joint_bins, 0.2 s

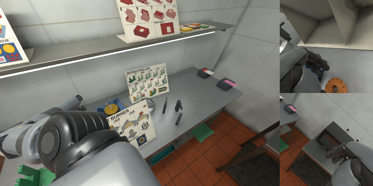R joints 46 99 -13 100 -85 83 -159, 510 -331 586, 0 0 -100, 100 0 0, 96, tips 17 -13 122, 29 106 123, 6 107 125, -18 107 121. L joints -50 44 32 76 108 -72 -108, 56 610 45, -1 1 -100, -77 64 1, 68, tips 17 -5 124, 27 -90 125, 6 -87 125, -13 -40 66. Torso joints 856. Base. Head 54 43. Camera 98 67 767, 43 60 -68, 81 -58 0

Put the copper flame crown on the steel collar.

127 129 128 128 129 128 128 255 128 128 128 128 128 128 128 128 128 128 128 128 137 127 124 116 125 128 121 163 128 126 128 128 129 128 128 131 128 128 128 128 128 128 128 128 128 128
